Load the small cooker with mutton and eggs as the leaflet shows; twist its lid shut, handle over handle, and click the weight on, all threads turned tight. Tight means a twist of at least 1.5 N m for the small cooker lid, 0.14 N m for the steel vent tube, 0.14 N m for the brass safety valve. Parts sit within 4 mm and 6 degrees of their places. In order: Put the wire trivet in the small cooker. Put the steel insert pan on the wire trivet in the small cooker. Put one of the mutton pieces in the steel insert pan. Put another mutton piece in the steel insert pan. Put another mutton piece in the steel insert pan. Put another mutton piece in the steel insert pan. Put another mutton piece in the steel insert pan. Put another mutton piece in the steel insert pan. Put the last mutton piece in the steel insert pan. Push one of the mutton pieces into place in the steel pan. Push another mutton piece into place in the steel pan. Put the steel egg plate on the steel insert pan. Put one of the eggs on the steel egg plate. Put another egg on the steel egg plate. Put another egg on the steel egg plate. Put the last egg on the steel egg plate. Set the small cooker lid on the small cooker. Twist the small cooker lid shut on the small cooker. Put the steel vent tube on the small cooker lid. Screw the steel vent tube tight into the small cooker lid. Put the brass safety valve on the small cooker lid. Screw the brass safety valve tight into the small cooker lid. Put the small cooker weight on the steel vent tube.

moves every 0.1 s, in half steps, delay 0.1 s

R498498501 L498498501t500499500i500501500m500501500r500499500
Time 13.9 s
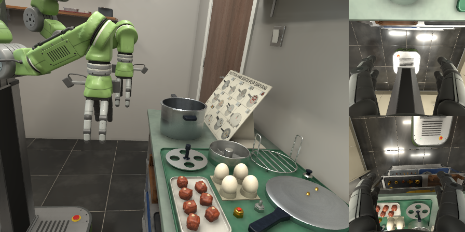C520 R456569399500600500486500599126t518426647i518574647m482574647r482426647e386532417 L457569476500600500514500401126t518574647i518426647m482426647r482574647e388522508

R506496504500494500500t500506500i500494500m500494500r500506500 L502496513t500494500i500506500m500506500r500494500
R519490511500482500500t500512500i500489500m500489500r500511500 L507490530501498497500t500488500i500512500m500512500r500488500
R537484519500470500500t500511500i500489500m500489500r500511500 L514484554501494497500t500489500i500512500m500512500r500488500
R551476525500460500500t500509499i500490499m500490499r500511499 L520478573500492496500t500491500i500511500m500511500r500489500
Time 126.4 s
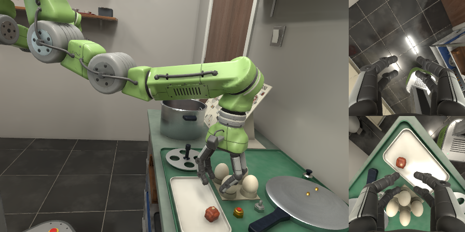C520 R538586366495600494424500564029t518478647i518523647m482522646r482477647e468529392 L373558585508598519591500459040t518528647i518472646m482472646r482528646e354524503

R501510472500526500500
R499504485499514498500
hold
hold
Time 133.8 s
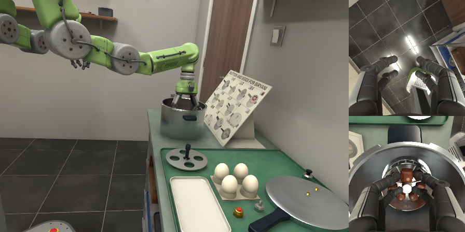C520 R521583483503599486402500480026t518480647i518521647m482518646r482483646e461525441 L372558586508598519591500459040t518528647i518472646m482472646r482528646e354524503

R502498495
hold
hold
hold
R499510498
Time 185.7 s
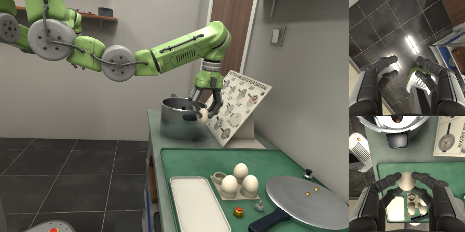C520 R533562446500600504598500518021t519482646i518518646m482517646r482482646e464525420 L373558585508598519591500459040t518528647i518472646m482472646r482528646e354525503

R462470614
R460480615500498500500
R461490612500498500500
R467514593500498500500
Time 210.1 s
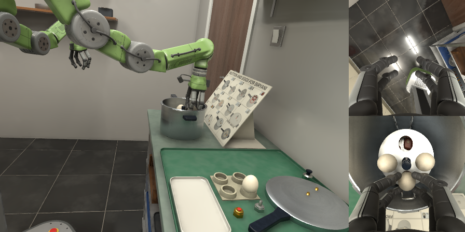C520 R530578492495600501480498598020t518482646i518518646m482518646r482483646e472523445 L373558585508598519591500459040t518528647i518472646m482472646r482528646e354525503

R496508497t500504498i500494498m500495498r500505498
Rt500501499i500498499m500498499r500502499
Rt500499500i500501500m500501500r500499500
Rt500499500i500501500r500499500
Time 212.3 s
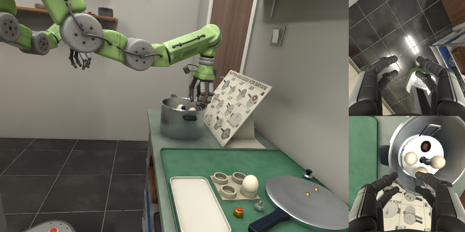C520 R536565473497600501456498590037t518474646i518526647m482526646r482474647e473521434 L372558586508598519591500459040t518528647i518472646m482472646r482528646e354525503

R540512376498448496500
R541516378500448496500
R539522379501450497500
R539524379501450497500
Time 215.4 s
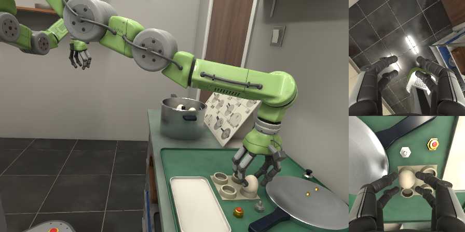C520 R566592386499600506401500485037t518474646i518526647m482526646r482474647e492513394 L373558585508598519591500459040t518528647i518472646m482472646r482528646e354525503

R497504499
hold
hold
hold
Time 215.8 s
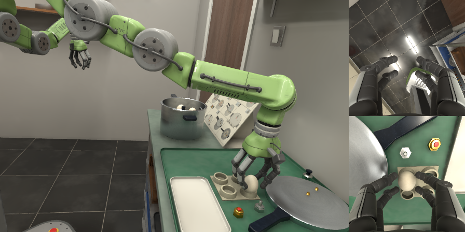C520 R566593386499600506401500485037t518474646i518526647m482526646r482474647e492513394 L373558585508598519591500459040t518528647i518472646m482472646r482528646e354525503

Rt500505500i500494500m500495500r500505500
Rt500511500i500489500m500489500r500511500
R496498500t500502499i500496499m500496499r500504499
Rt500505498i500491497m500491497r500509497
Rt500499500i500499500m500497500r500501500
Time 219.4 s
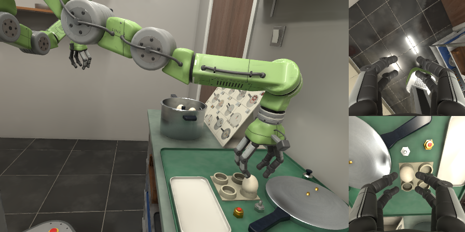C520 R566584386499600506401500485037t519474647i518526646m482526647r482474647e491512395 L373558585508598519591500459040t518528647i518472646m482472646r482528646e354525503

R495506503493500495500
R493514504487500493500
R492520506482500491500
R496518505481500489500
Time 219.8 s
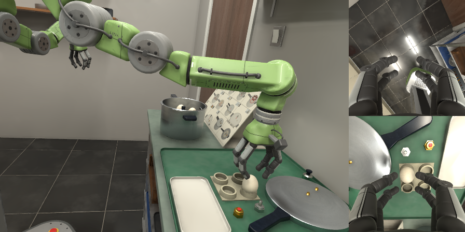C520 R565586386502600501401502485037t519474647i518526646m482526647r482474647e487517397 L373558585508598519591500459040t518528647i518472646m482472646r482528646e354525503

R495524503487500493500
R496528500
R497522499
R498514496
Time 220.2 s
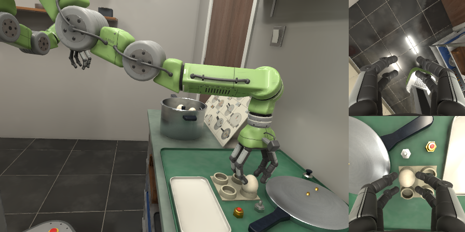C520 R565591386505600493401504484037t519474647i518526646m482526647r482474647e485520399 L373558585508598519591500459040t518528647i518472646m482472646r482528646e354525503

R498508496
R497506499
hold
hold
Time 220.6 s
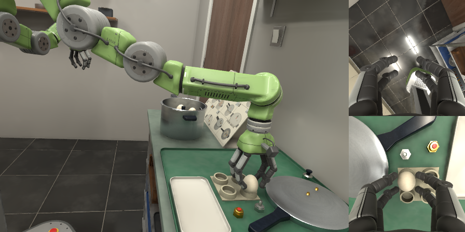C520 R565594386505600493401504484037t519474647i518526646m482526647r482474647e486520399 L373558585508598519591500459040t518528647i518472646m482472646r482528646e354525503

R497498499
Rt500506500i500495500m500494500r500506500
Rt500511500i500489500m500489500r500511500
Rt500504499i500496499m500496499r500504499
Rt500506498i500492498m500492498r500508498
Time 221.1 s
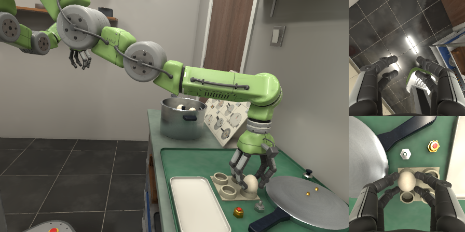C520 R565594386505600493401504484025t519480647i518521647m482520647r482480647e486520399 L373558585508598519591500459040t518528647i518472646m482472646r482528646e354525503

Rt500503498i500496498m500496498r500503498
Rt500505499i500494499m500495499r500505499
hold
hold
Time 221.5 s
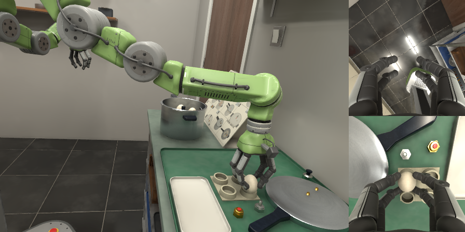C520 R565594386505600493401504484023t519481646i518520646m482518646r482482646e486520399 L373558585508598519591500459040t518528647i518472646m482472646r482528646e354525503

R498472501
R496446505500502500500
R486426521500510500500
R471428544501520502500t500505498i500493498m500494498r500505498
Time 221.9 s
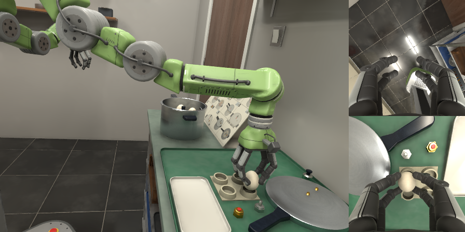C520 R565587386505600493401504486023t519481647i518520646m482519646r482482646e484520400 L373558585508598519591501459040t518528647i518472646m482472646r482528646e354525503

R457436574503532501500r500506498
R444450596503542501500t500506498i500492497m500493498r500507498
R437462609505546502500r500506498
R436462612505548502500
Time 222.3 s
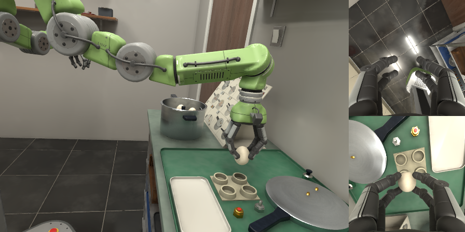C520 R556575402504600493401505509022t519481646i518519646m482518646r482482646e476524407 L373558585508598519591500459040t518528647i518472646m482472646r482528646e354525503

R436462612506548504500
R437464609505548502500
R437464609505548502500
R435464610505548502500
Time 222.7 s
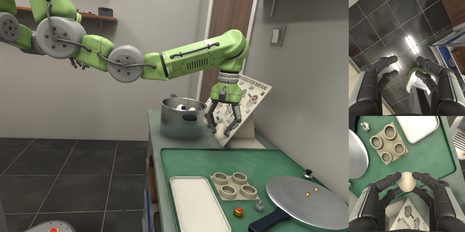C520 R544568424503600496409504541022t519481646i518519646m482518646r482482646e468526415 L373558585508598519591500459040t518528647i518472646m482472646r482528646e354525503

R438462611505548502500
R436466612505548502500
R436470612506548499500
R436476612506548499500
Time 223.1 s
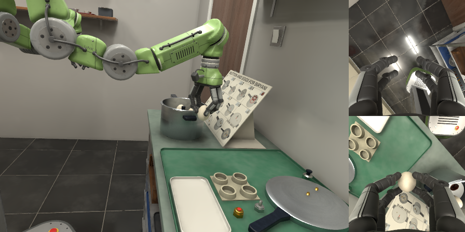C520 R532561447502600498428503569022t519481646i518519646m482518646r482482646e462525423 L373558585508598519591500459040t518528647i518472646m482472646r482528646e354525503

R436480612504548500500
R434486613504548500500
R434494613504548498500
R437502609505546497500
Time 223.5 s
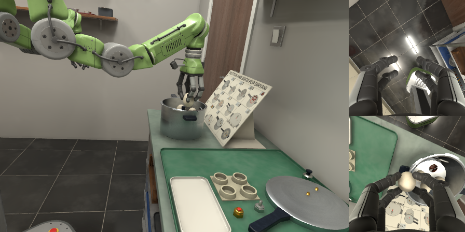C520 R519558470504600500455501589022t519481646i518519646m482518646r482482646e457525432 L373558585508598519591500459040t518528647i518472646m482472646r482528646e354525503

R446522588504538498500
R462542562504528498500
R480552531
R494548510
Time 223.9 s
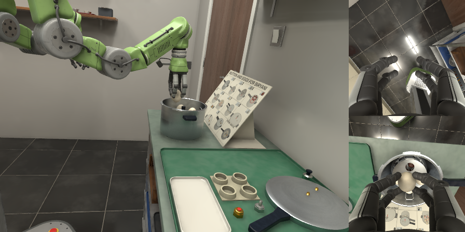C520 R510564487506600500478501598022t519481646i518519646m482518646r482482646e454533438 L372558586508598519591500459040t518528647i518472646m482472646r482528646e354525503

R499528498503502501500
R500510496t500503499i500495499m500496499r500504499
hold
hold
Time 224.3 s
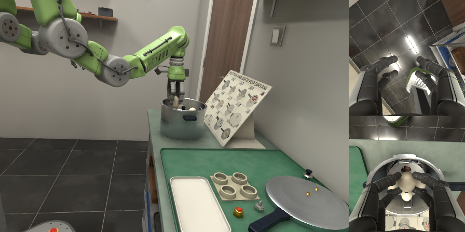C520 R509569488505600501479500598022t519481646i518519646m482518646r482482646e454535438 L373558585508598519591500459040t518528647i518472646m482472646r482528646e354525503

hold
hold
hold
R500498496
hold
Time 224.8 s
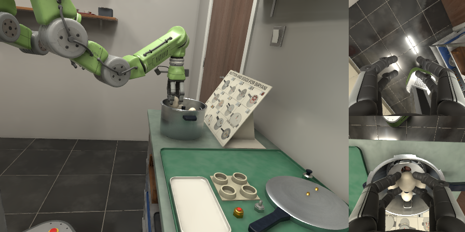C520 R509569488505600501479500598023t519481646i518520646m482518646r482482646e454535438 L372558586508598519591500459040t518528647i518472646m482472646r482528646e354525503

R500498496
hold
hold
R499516498
R499532498502498499500
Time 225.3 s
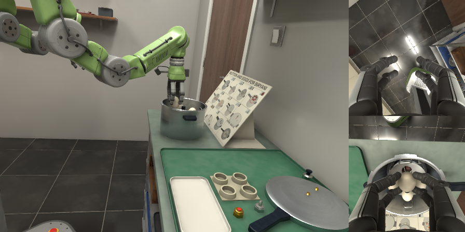C520 R510569487505600502479500598023t519481646i518520646m482518646r482482646e454536437 L372558586508598519591500459040t518528647i518472646m482472646r482528646e354525503

R498542496
R499538498
R499530498
R499518498
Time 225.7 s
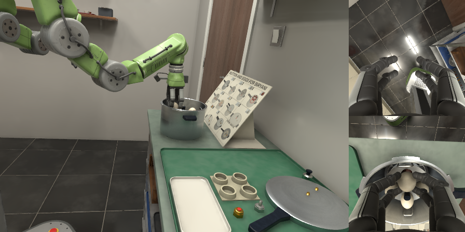C520 R510577487505600502478499598023t519481646i518520646m482518646r482482646e453540436 L372558586508598519591500459040t518528647i518472646m482472646r482528646e354525503

R498512496
R498508496
R499506498
R499506498t500502500i500496499m500497500r500503499
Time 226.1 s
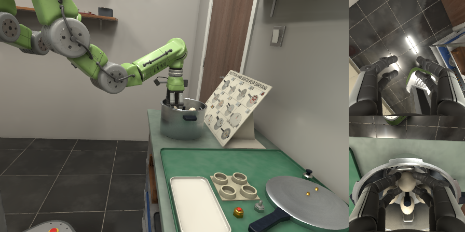C520 R510580487506600502478499598023t519481646i518520646m482518646r482482646e452541436 L372558586508598519591500459040t518528647i518472646m482472646r482528646e354525503

Rt500501500i500499500m500499500r500501500
Rt500499500i500501500m500501500r500499500
Ri500501500r500499500
Rt500498500i500502500m500502500r500498500
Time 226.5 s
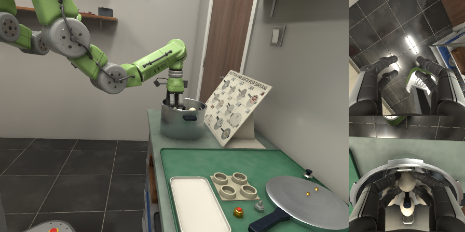C520 R510581487506600502478499598025t519480647i518521647m482519647r482481646e452541436 L372558586508598519591500459040t518528647i518472646m482472646r482528646e354525503

Rt500497500i500503500m500503500r500497500
Rt500497500i500503500m500503500r500497500
Rm500503500r500497500
Rt500499500
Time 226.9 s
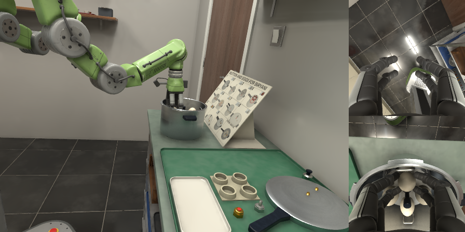C520 R510581487506600502478499598031t519477647i518524647m482522647r482478646e452541436 L372558586508598519591500459040t518528647i518472646m482472646r482528646e354525503

Rr500498500
Rm500501500
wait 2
R499490498
R499478498
R499464498
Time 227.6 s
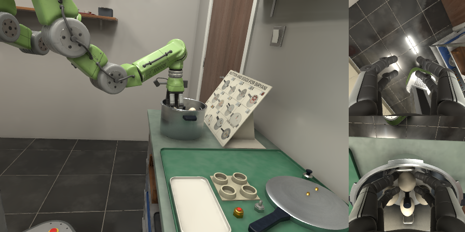C520 R510580487506600502478499598032t519476647i518524647m482524647r482476646e452540436 L372558586508598519591500459040t518528647i518472646m482472646r482528646e354525503

R498452496t500497500i500502500m500502500r500498500
R506440490500498500500t500493500i500507500m500507500r500493500
R514436479500494500500
R530452462498478501500
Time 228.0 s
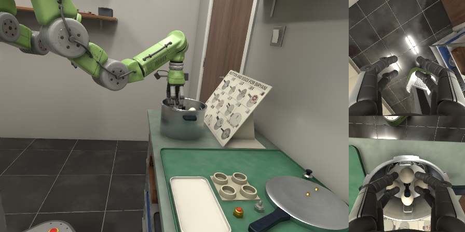C520 R510569486506600503477499597040t519472647i518528647m482528647r482472646e454536437 L372558586508598519591500459040t518528647i518472646m482472646r482528646e354525503

R542474447498466501500
R548488440499462503500
R545496443499464503500
R535498455498472501500
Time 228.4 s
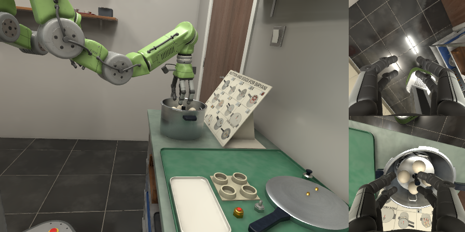C520 R519564476504600503457499590045t519470647i518531647m482531647r482469646e459531433 L372558586508598519591500459040t518528647i518472646m482472646r482528646e354525503

R526498467498480501500
R513498482
R503498492500496500500
R497498499
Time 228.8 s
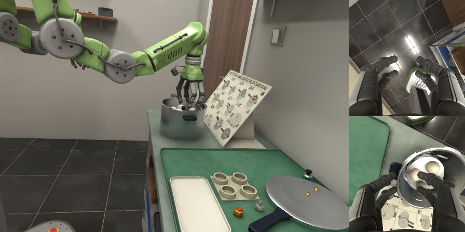C520 R523565471503600503446499584046t519469647i518531647m482531647r482469646e461530431 L373558585508598519591500459040t518528647i518472646m482472646r482528646e354525503

hold
hold
hold
R497500504502482499500t500505500i500495500m500495500r500505500
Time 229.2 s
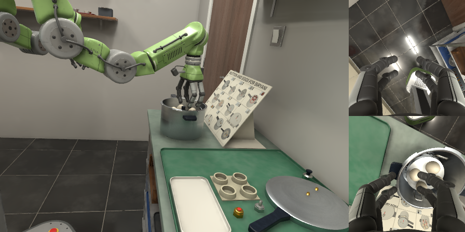C520 R523564471503600503446499584046t519469647i518531647m482531647r482469646e460530431 L372558585508598519591500459040t518528647i518472646m482472646r482528646e354525503

R497500511504462498500e496492502 Le501502502
R495502516504446498500t500505500i500495500m500495500
R497502520505438497500t500502499i500497499m500497499
R496506518505434497500t500506499i500492498m500492498r500507499
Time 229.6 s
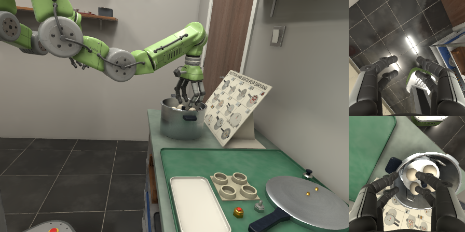C520 R523565474502600506421498561035t519475647i518526647m482526647r482474646e460529431 L372558585508598519591500459040t518528647i518472646m482472646r482528646e354526503

R497506515505432497500t500501500i500498500m500498500r500501500
R497510513505432497500t500504499i500495499m500495499r500505499
R498512510505434497500t500498501i500503501m500503501r500498501
R498516505505436497500
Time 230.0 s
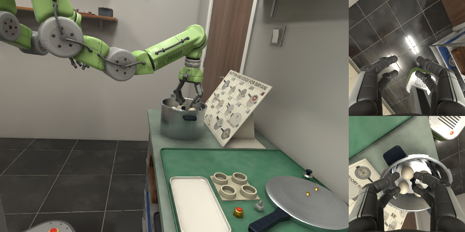C520 R522567478500599510402498517027t519478646i518521646m482521646r482478646e460529432 L373558586508598519591500459040t518528647i518472646m482472646r482528646e354526503

R499518503505440497500r500498501
R498516501504450498500
R497510499504464498500
R499504498502480499500
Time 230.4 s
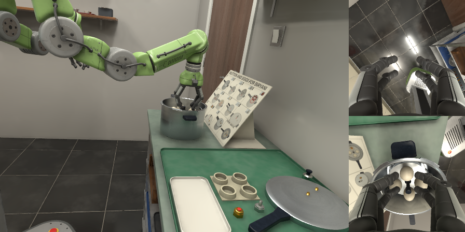C520 R522571478497599513402499481032t519476647i518524646m482524647r482476647e461529431 L373558585508598519591500459040t518528647i518472646m482472646r482528646e354526503

hold
hold
hold
R497516499499502498500
R498532501496502497500
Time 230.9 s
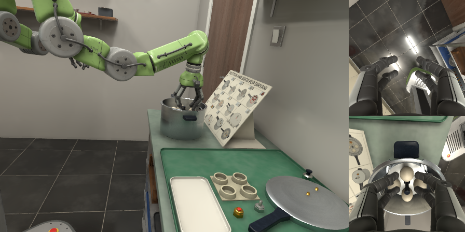C520 R522571478497599513402500478032t519476647i518524646m482524647r482476647e460529431 L373558585508598519591500459040t518528647i518472646m482472646r482528646e354526503

R497538499
R498530501
R497522499
R499514498
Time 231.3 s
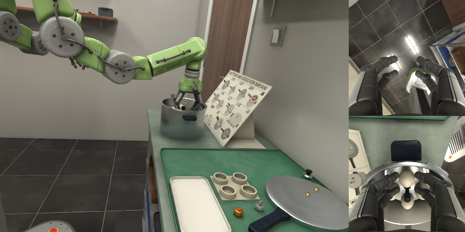C520 R522578479498599511402500479032t519476647i518524647m482524647r482476647e460532431 L373558586508598519591500459040t518528647i518472646m482472646r482528646e354526503

R499508498
R499506498
hold
hold
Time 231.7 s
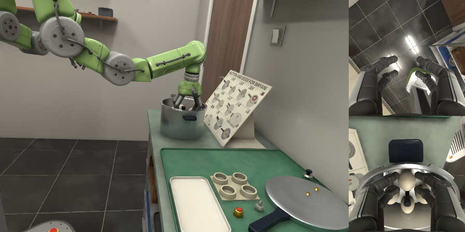C520 R522580479498599511402500479032t519476647i518524647m482524647r482476647e459532431 L372558585508598519591500459040t518528647i518472646m482472646r482528646e354526503

hold
R498500496t500506500i500495500m500495500r500505500
hold
Rt500506500i500495500m500495500r500505500
Rt500505500i500495500m500495500r500506500
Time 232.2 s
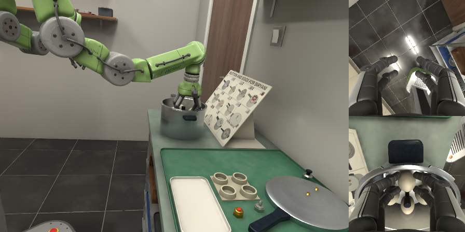C520 R522580478498599511402500479023t519481647i518520647m482520647r482480647e459532431 L373558585508598519591500459040t518528647i518472646m482472646r482528646e354526503

Rt500501500i500495500m500495500
Rt500504499i500497499m500496499r500504499
Rt500507497i500492497m500491497r500508497
Rr500509496
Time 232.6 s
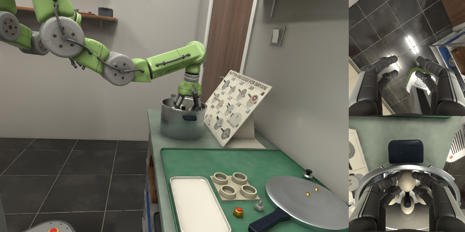C520 R522580479498599511402500479020t519483647i518518647m482519647r482481647e459532431 L372558585508598519591500459040t518528647i518472646m482472646r482528646e354526503

hold
Rm500492497
hold
hold
R498494501497500499500
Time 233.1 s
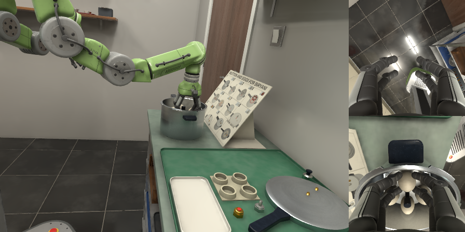C520 R522580478498599511402500479019t519484647i518518646m482519647r482482646e459532431 L373558585508598519591500459040t518528647i518472646m482472646r482528646e354526503

R498490501493500499500
R499490503489500497500
R498492501487500496500
hold
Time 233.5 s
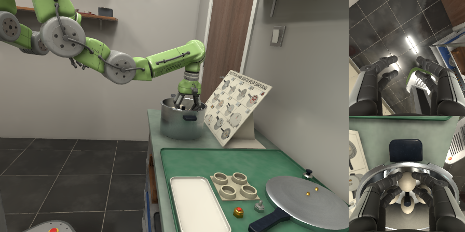C520 R522579479499600505402500479019t519484647i518518646m482519647r482482646e460531433 L373558585508598519591500459040t518528647i518472646m482472646r482528646e354526503

hold
R499498498
hold
hold
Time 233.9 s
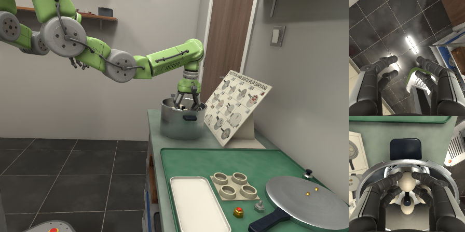C520 R522579479500600503402500479019t519484647i518518646m482519647r482482646e460530434 L372558585508598519591500459040t518528647i518472646m482472646r482528646e354526503

R501502497
R502504499
R500506500
R499504498t499504498i500494498m500494498r500505498
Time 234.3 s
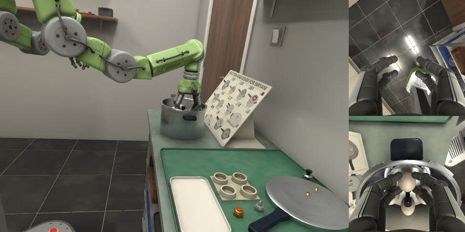C520 R522580479500600503402501479019t519484647i518518646m482519647r482482646e460530434 L373558586508598519591500459040t518528647i518472646m482472646r482528646e354526503

Rt500501499i500498499m500498499r500502499
R498500496t500499500i500501500m500501500r500499500
Rt500499500i500501500m500501500r500499500
Rt500498500i500502500m500502500r500498500
Rt500497500i500502500m500502500r500497500
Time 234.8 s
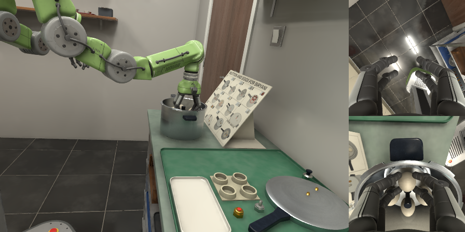C520 R522580479500600503402500479022t519482647i518520647m482521647r482481646e460531434 L372558585508598519591500459040t518528647i518472646m482472646r482528646e354526503

Rt500494500i500506500m500505500r500495500
Rr500496500
Ri500503500m500502500
hold
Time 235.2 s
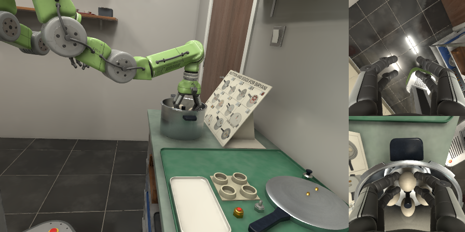C520 R522580479500600503402500479033t519476647i518525647m482525647r482476646e460531434 L373558586508598519591500459040t518528647i518472646m482472646r482528646e354526503

hold
hold
R499490498
R499478498
R499458498
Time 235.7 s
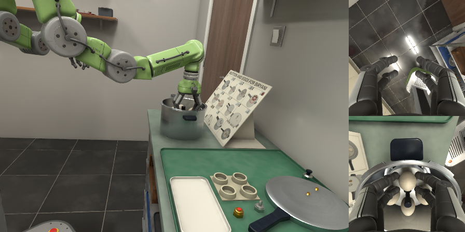C520 R522578479500600503402500479033t519476647i518525647m482525647r482476646e460530434 L373558586508598519591500459040t518528647i518472646m482472646r482528646e354526503

R502444495498502501500t499497500i500502500m500502500r500497500
R512436480498508501500t499493500i500506500m500506500r500493500
R528438459500516500500
R549460430500524500500t500496500
